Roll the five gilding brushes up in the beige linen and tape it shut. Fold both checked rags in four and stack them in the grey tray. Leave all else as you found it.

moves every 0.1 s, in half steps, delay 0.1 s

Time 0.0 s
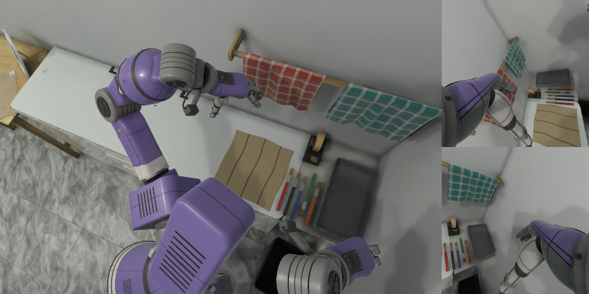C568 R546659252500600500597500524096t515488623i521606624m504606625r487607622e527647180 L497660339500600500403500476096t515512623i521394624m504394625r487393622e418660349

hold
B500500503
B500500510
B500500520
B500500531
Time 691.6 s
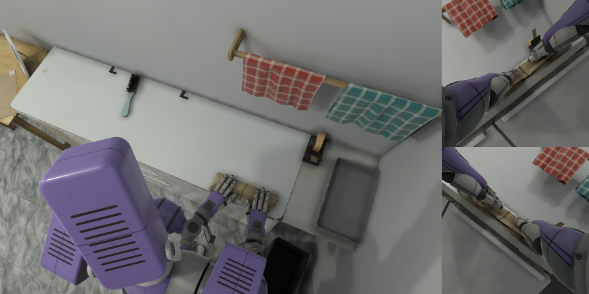C568 R512799293511589544522455587029t556604574i526642598m504653602r482645597e497740182 L479799308526589537450545426029t555396574i527357598m504347602r482356598e389744304

R504500510i501501499 L503500508i500500499
R504500510 L504500510
R503500508i500501499 L504500510
R503500508 L503500508
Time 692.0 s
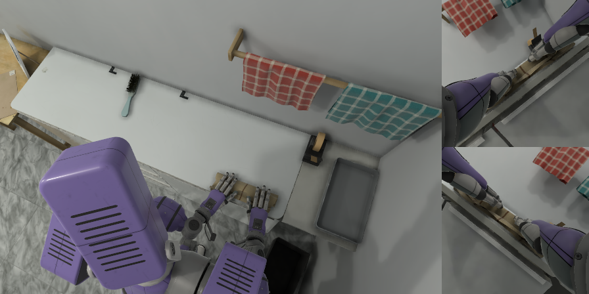C568 R513799296511589544522455587029t556604574i527643597m504653602r482645597e498741184 L480799311526589537450545426029t555396574i526357597m504347602r482356598e390743305

R504500510 L503502508
R504500510 L503502508
R503500508 L503500508
R503500506 L503500506
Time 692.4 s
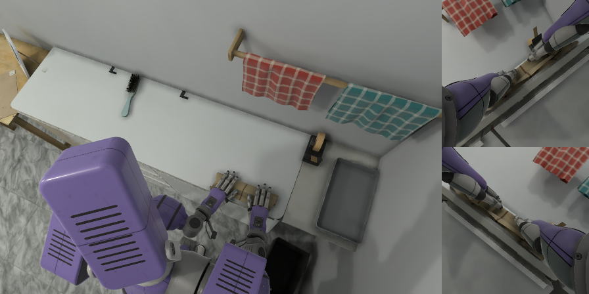C568 R514799297511589544522455587029t556604574i527644597m504653602r482645597e500742185 L480799312526589537450545426029t555396574i526357597m504347602r482356598e390743306

hold
hold
hold
hold
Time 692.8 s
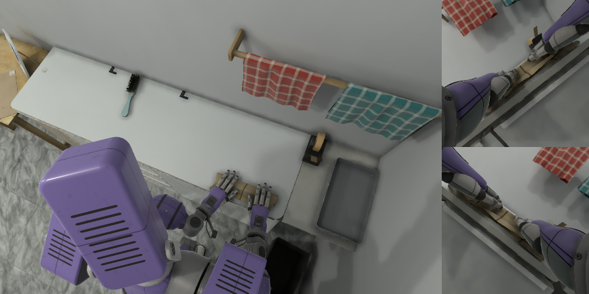C568 R514799298510589544522455587029t556604574i527644597m504653602r482645597e500742185 L481800313526589537450545426029t555396574i526357597m504347602r482356598e390743306

hold
R501500504 L503500504
R503500508 L503500508
R503500508 L504500510
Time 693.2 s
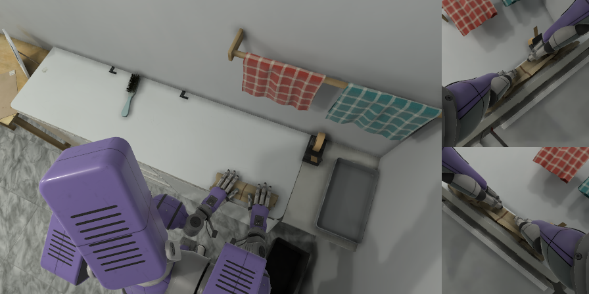C568 R514799299511589544522455587029t556604574i527644597m504653602r482645597e500743186 L481800313526589537450545426029t555396574i526357597m504347602r482356598e390743306

R503500508 L504500510
R503500508 L504500510
R504500510 L503500508e508494509
R504500510 L503500508e508494509
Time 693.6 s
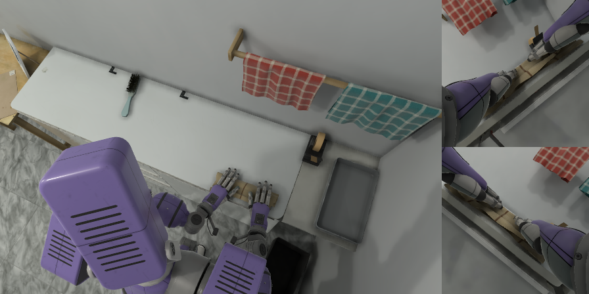C568 R515799300511589544522455587029t556604574i527644597m504653602r482645597e501743188 L482800315526589537450545426029t555396574i526357597m504347602r482356598e391742307

R503500508 L503500508
R503500508 L503500508
R503500508 L503500508
L503500506
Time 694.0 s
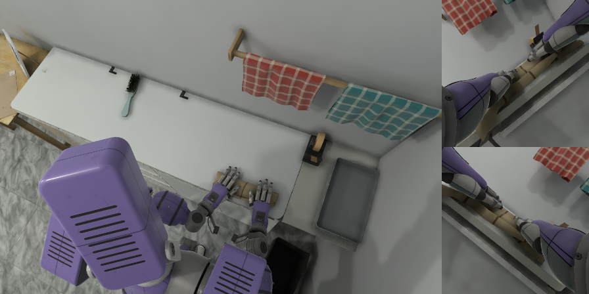C568 R516799302511589544522455587029t556604574i527644597m504653602r482645597e503744189 L483800317526589537450545426029t555396574i526357597m504347602r482356598e392742308

R500500502
hold
hold
hold
R500496498498500500500 L498494498
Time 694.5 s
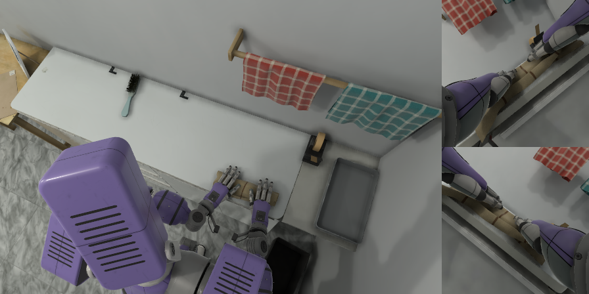C568 R516799302511589544522455587029t556604574i527644597m504653602r482645597e503744189 L483799317526589537450545426029t555396574i526357597m504347602r482356598e392742308

R499490494496500501500 L497488496498500502500
R498486490494500501500 L496484490495500505500
R495484485494500501500 L493482485495498505500
R493484481494500501500 L491486481495498505500
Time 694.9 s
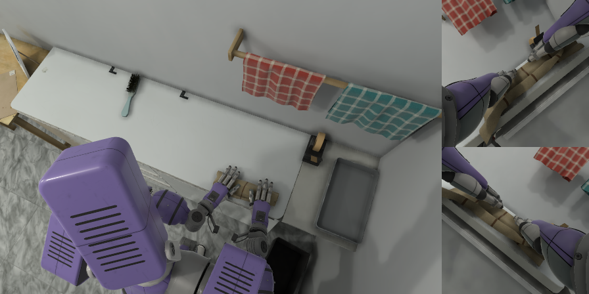C568 R516797301510591541522458588029t556604574i527644597m504653602r482645597e506742187 L482797316524591535449542425029t555396574i526357597m504347602r482356598e391741309

R490490479494500501500 L490490479494500503500
R490492477494500501500e509486482 L490492479494500503500
R490494477494500501500e507486483 L490496477494500503500
R490502477e497490484 L490502477496500503500
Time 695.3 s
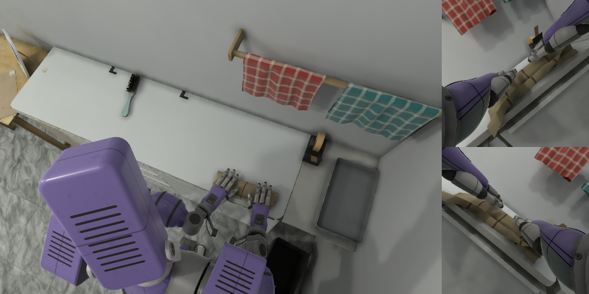C568 R514795296509592537522462590029t556604574i527644597m504653602r482645597e507740184 L480795312521592532449538423029t555396574i526357597m504347602r482356598e390742308

R490508479496500501500e492494487 L490508479498500502500
R494512487e491498493 L494512487
R497510496e494500499 L497512494
R500508498
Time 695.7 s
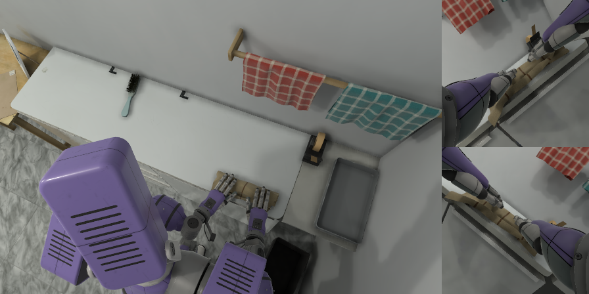C568 R512796292509593535523464591029t556604574i527644597m504653602r482645597e505739182 L478796307520593530448536423029t555396574i526357597m504347602r482356598e389743306

hold
hold
hold
hold
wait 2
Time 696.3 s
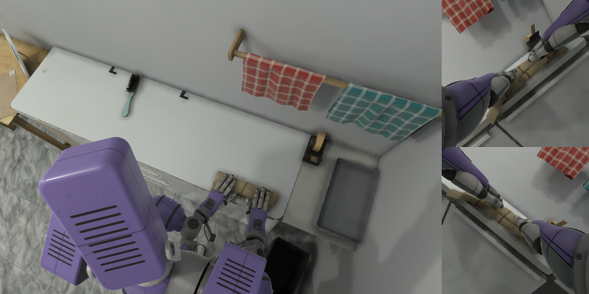C568 R512797292509593535523464591029t556604574i527644597m504653602r482645597e505739182 L478797307520593530448536423029t555396574i526357597m504347602r482356598e389743306

R500502500 L500502500
hold
Ri499499500
R500502500 L500502500
hold
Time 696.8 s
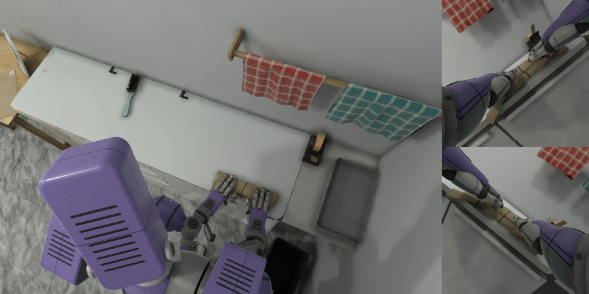C568 R512797292509593535523464591029t556604574i527643597m504653602r482645597e505739182 L478797307520593530448536423029t555396574i526357596m504347602r482356598e389743306

Li501500501
L500502500
R500502500i500499501
hold
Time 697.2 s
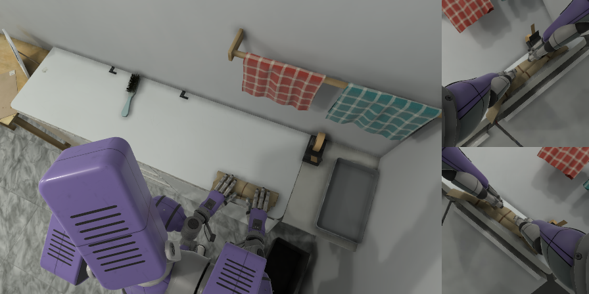C568 R512797292509593535523464591029t556604574i526644596m504653602r482645597e505739182 L478797307520593530448536423030t555396574i527356596m504347602r482356598e389743306

Ri500499502 Li500501501
hold
hold
Li499501501
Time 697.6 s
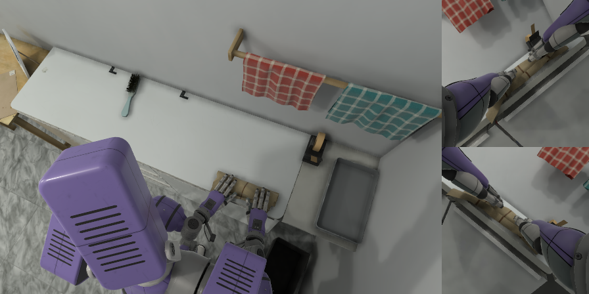C568 R512798292509593535523464591030t556604574i526644596m504653602r482645597e505739182 L478798307520593530448536423030t555396574i527356596m504347602r482356598e389743306

Ri501498502
hold
Ri501498502
Li500501502
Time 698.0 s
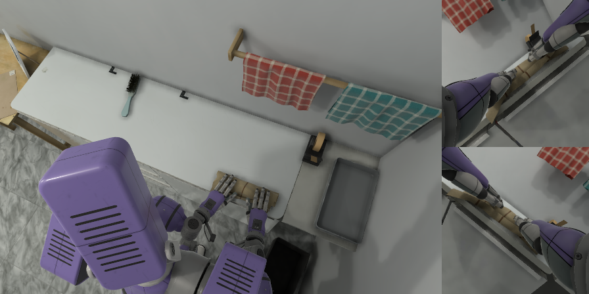C568 R512797292509593535523464591029t556604574i527644596m504653602r482645597e505739182 L478798307520593530448536423030t555396574i526356596m504347602r482356598e389743306

Ri500498503
hold
R500502502 L500502502
R503502504 L503502504i500501501
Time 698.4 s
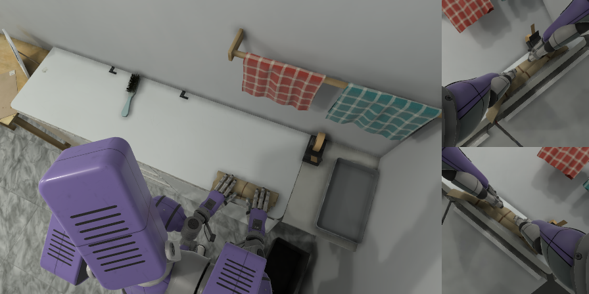C568 R512798292509593535523464591029t556604574i527644597m504653602r482645597e505739182 L478798307520593530448536423030t555396574i526356597m504347602r482356598e389743306

R503502506 L503502506
R503502506 L503502506i500501500
R503502506 L501502506i500500499
R503500506i500499500 L503502506
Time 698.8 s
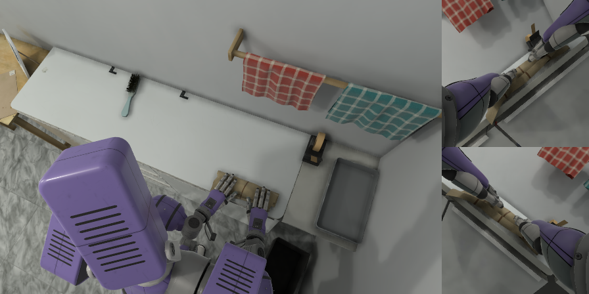C568 R512798293509593535523464591029t556604574i527643598m504653602r482645597e506739183 L479798308520593530448536423029t555396574i526358599m504347602r482356598e389743306

R503502506 L503502506i501498497
R501502506i499500500 L503502506i501499497
R501502506 L501502506i501500498
R503500506i500501499 L503502506i501500498
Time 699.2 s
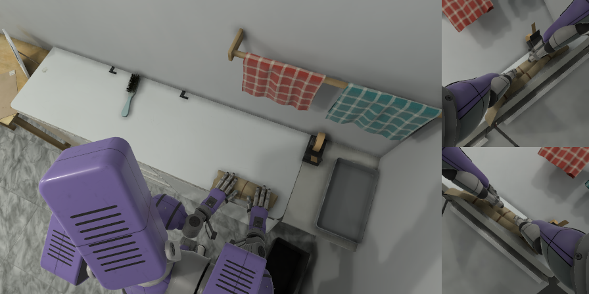C568 R513798294509593534523464591029t556604574i526643598m504653602r482645597e506740184 L479798310520593530448536423029t555396574i527358599m504347602r482356598e390743307

R503500506 L503502506i500500497
R503502506 L503502504i500499496
R503502506 L503500506i500498495
R503502506 L503500506i500499499
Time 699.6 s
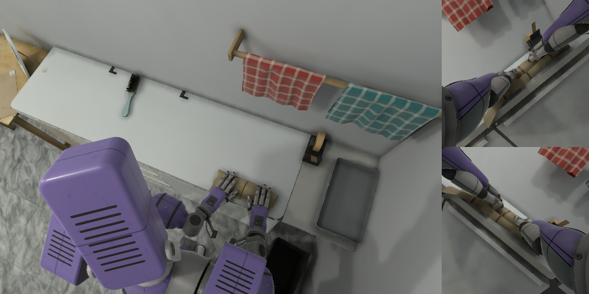C568 R513798296509593534523464591029t556604574i527643597m504653602r482645597e507741185 L480798311520593530448536423029t555396574i527357595m504347602r482356598e390742307

R503502504 L503500506i500501503
R503502504 L503502506
R503502506 L503502506i500500501
R503502506 L501502506
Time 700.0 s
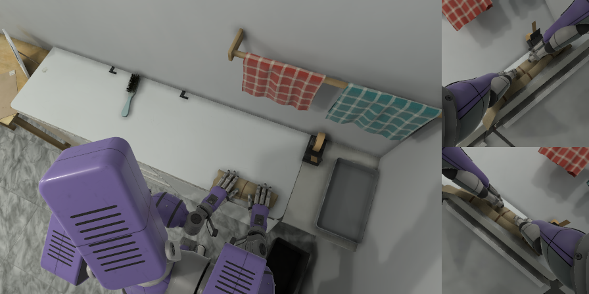C568 R514799296509593535523464591029t556604574i527643597m504653602r482645597e507741186 L480798312520593530448536423029t555396574i527358598m504347602r482356598e390742307

R503502506 L501502506i500499499
R501502504 L503502506
R501502504 L503502504
R503502506 L503502504
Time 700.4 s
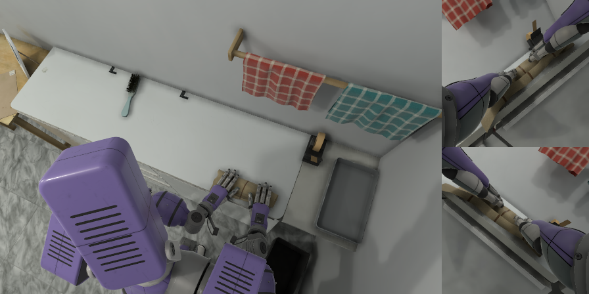C568 R514799297509593534523464591029t556604574i527643597m504653602r482645597e508742187 L481799313520593530448536423029t555396574i527357597m504347602r482356598e390742307

R503502506 L503502504
R503502506 L503502506
R503502506 L503502506
R503504506 L501502506
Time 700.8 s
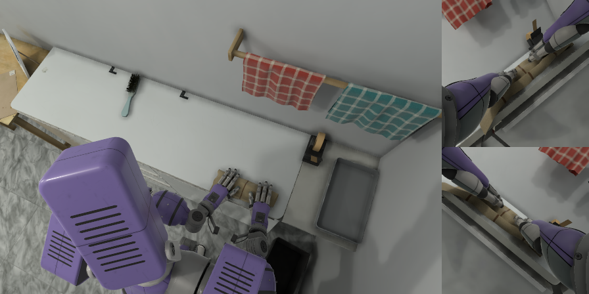C568 R515800299509593535523464591029t556604574i527643597m504653602r482645597e509742188 L481799314520593530448536423030t555396574i527357597m504347602r482356598e391742308

R501502504t500500501 L501502504
R501502504 L503502504
L503502504
L500502502
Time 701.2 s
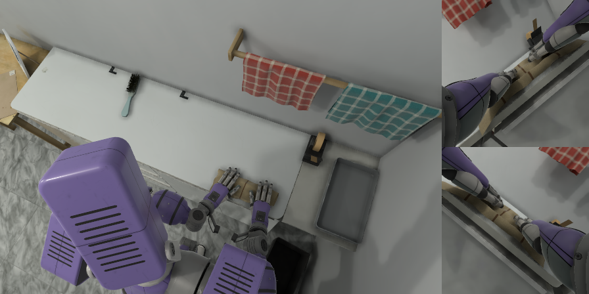C568 R515800300509593535523464591029t556604574i527643597m504653602r482645597e509743189 L482800315520593530448536423029t555396574i527357597m504347602r482356598e391742308

Rt500499501
hold
hold
Rt500500501
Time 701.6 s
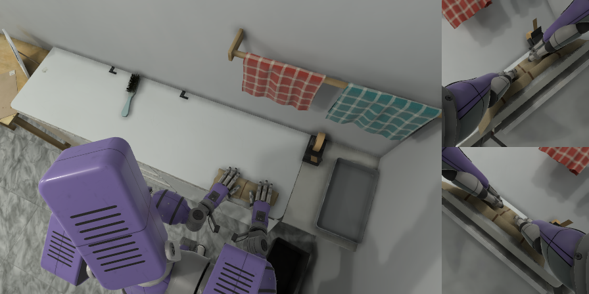C568 R515800300509593535523464591029t556604574i527643597m504653602r482645597e509743189 L482800315520593530448536423029t555396574i527357597m504347602r482356598e391742308

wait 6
Rt499499502
hold
hold
hold
Lt499500500
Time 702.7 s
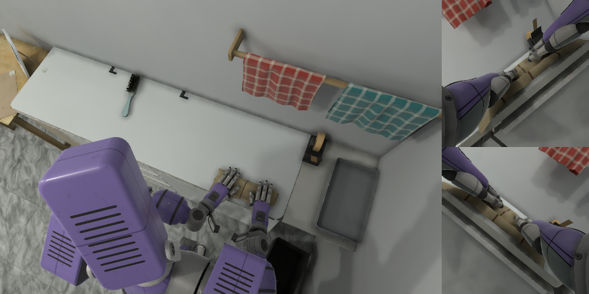C568 R515800300509593535523464591029t555604575i527643597m504653602r482645597e509743189 L481800315520593530448536423029t555396574i527357597m504347602r482356598e391742308

Lt498500500
Lt497499500
Lt496499501
Rt500500501 Lt495498501
Lt498499501
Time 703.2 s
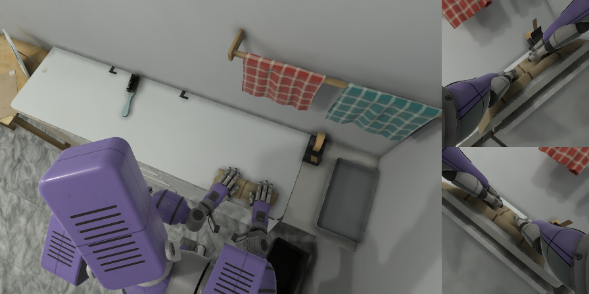C568 R515800300509593535523464591029t555604575i527643597m504653602r482645597e509743189 L481800315520593530448536423029t552395574i527357597m504347602r482356598e391742308

hold
Rt501499501 Lt500501500
Rt501499501 Lt501501500
Rt500499501 Lt500501500
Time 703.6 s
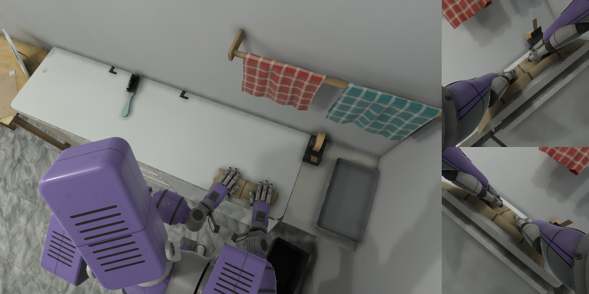C568 R515800300509593535523464591029t556604574i527643597m504653602r482645597e509743189 L482800315520593530448536423028t551395574i527357597m504347602r482356598e391742308

Lt502501500
Lt501500500
Lt499499500
hold
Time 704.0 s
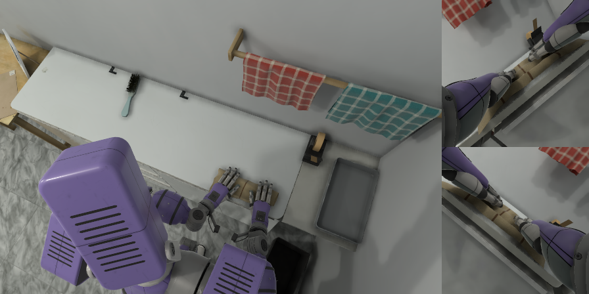C568 R515800300509593535523464591029t555604574i527643597m504653602r482645597e509743189 L481800315520593530448536423029t553395574i527357597m504347602r482356598e391742308

Lt499500500
hold
hold
R500492500 L500492500
R502480500 L500480498t499500500
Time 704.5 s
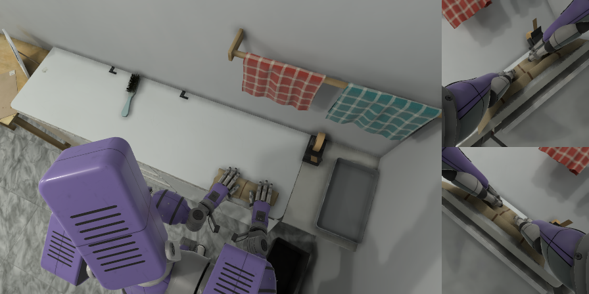C568 R515799300509593535523464591030t555603575i527643597m504653602r482645597e509742189 L481799315520593530448536423028t552395574i527357597m504347602r482356598e391742308

R506468501498496500500 L498468500498504502500t502500500
R510462498498492500500t500501499 L493462505498508502500
R519464495498490500500 L482464513498510502500t504501500
R529470491496490501500 L472470517496510501500e462468529
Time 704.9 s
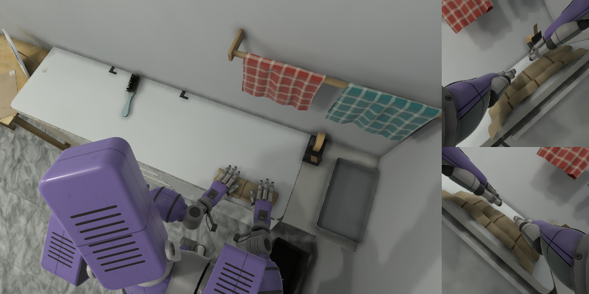C568 R517793299507594534519465592029t556604575i527643597m504653602r482645597e515740188 L480793316520594528444535424028t554395574i527357597m504347602r482356598e389740310

R535474490496490501500 L467476518496510501500e460466527
R538476487498490500500 L465478518498508502500e459466521
R538476487498492500500 L465476518498508502500
R536478488498492500500 L467478518498510502500
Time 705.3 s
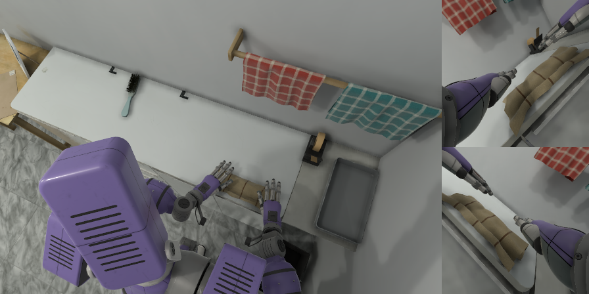C568 R526786296505595532512468594029t556604574i527643597m504653602r482645597e533729187 L472786320521595525438532428029t556396574i527357597m504347602r482356598e377731317

R536478488498490500500 L467478520498510502500
R536476488498488500500 L467476520498512500500
R535476490498482502500 L467476520498518500500
R535476490500478502500 L467476520500522498500
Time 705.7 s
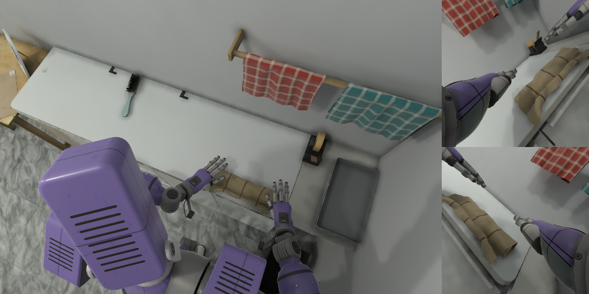C568 R533782294502595531504469595029t556604574i527643597m504653602r482645597e542719187 L465782324522595522432531434029t556396574i527357597m504347602r482356598e370724319

R535476490502476500500 L467474522502524498500
R535474490502476500500 L467474522502524498500
R533476492502476502500 L469476520500524498500
R531478493502476502500 L471478519500524498500
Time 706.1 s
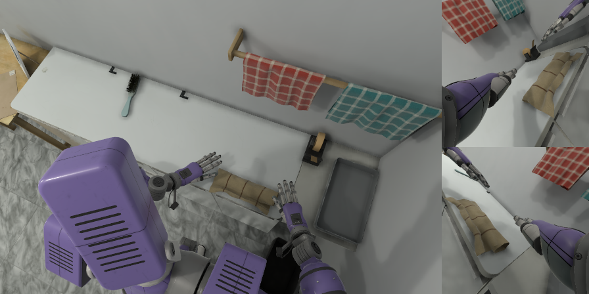C568 R540776292496594532487467594029t556604574i527643597m504653602r482645597e556701191 L458776328527594519422533447029t556396574i527357597m504347602r482356598e358712320

R525482494502480500500 L476482516502520498500
R516486497500486500500 L484488511500514500500
R508492499500492500500 L491494506500508500500
L498498502
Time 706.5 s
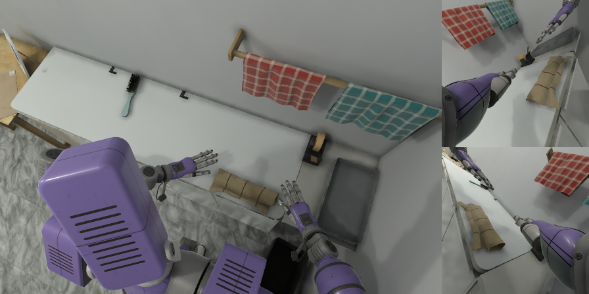C568 R544772291491594533474466590029t556604574i527643597m504653602r482645597e562689197 L454772331530594515415534459029t556396574i527357597m504347602r482356598e351703319

hold
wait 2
Lt510508504i499505505m500502502
Lt523533521i497515515m500512511r501505505
Lt514562538i496524520m500523517r503513512
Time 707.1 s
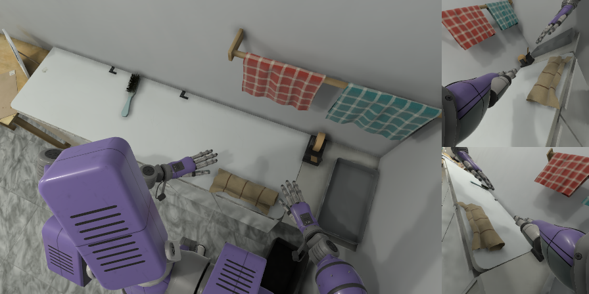C568 R544772291491594533474466590029t556604574i527643597m504653602r482645597e562688198 L454772331530594515415534459030t557397575i527358598m504347603r482356598e351703319

Lt480585545i496530520m500536518r504523517
Lt441586530i497522513m500534512r504531518
Lt450556512i498514507
Lt467529499r501514506
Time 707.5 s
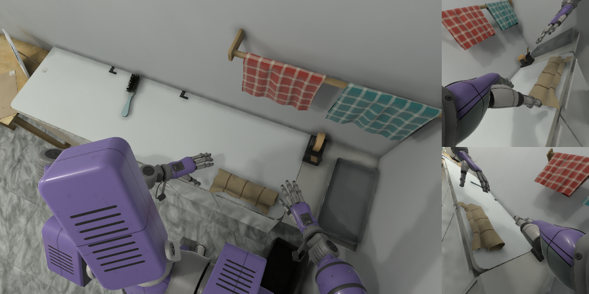C568 R544772291491594533474466590029t556604574i527643597m504653602r482645597e562688198 L454772331530594515415534459090t537495626i522390623m504389624r487385619e351703319

Lt487510497
Rt501500500
Rt510492505i499496506m500498502
Rt522469519i497487514m500488511r501494506 Li500499500
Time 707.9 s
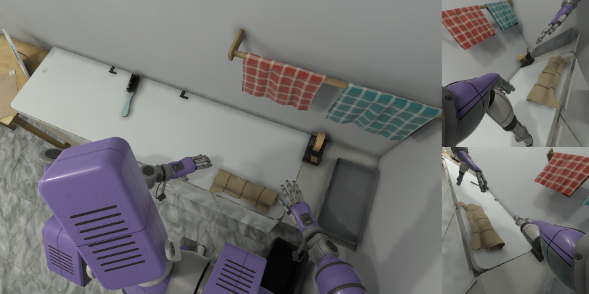C568 R544772291491594533474466590029t556604574i527643597m504653602r482645597e562688198 L454772331530594515415534459096t516512623i521395624m504393625r487393622e351703319

Rt514440537i495471523m500474518r503484514
Rt482417544i496470520m500465517r504477518
Rt445414531i497480512m500470512r504472516
Rt448445514i499488505m500481505r503479510
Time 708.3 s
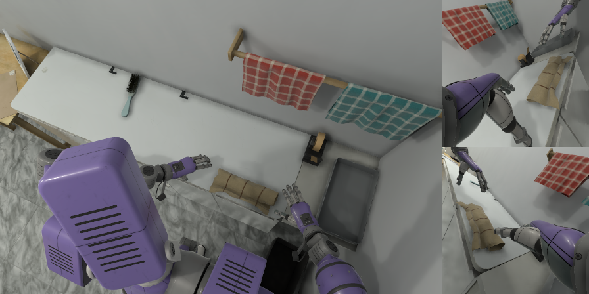C568 R544772291491594533474466590059t572548611i522617619m504627620r485630611e562688198 L454772331530594515415534459096t515512623i521394624m504393625r487393622e351703319

Rt469469499m500490502r502486505
Rt489488497
Rt492494498
hold
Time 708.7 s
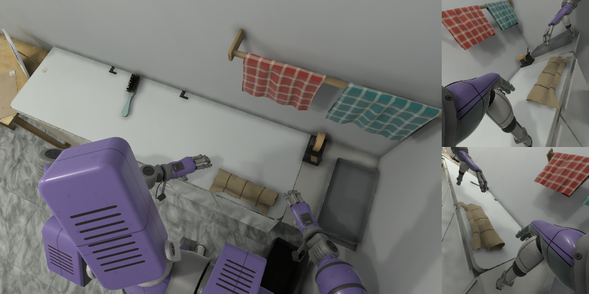C568 R545772291491594533474466590096t520489623i521605624m504607625r488607621e562688198 L454772331530594515415534459096t515512623i521394624m504393625r487393622e351703319

hold
hold
hold
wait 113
R498500500498504500500t500507501i500493501m500497500r500497500 L504500499498496500500t500492501i500506501m500504500r500503500e508498509
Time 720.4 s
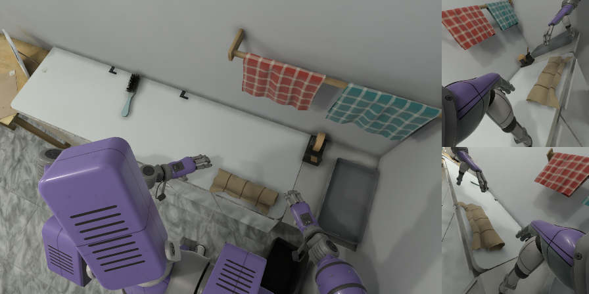C568 R544772291491594533474466590096t515488623i521605624m504607625r488607621e562688198 L454772331530594515415534459096t515512623i521394624m504393625r487393622e351703319

R494500503496508501500t500513501i500487501m500491500r500491500 L506500497498492502500t500486501i500512501m500509500r500508500
R491502506494512499500t500515501i500484501m500488500r500487500 L511500496497488505500t500484501i500515501m500513500r500511500
R487500508494514499500t500513500i500486500m500488500r500488500 L515500495495486505500t500486500i500512500m499513500r500511499
R487500508494514499500t500513500i500486500m500488500r500487500 L515502495495484507500t500486500i500512500m499513500r500511500
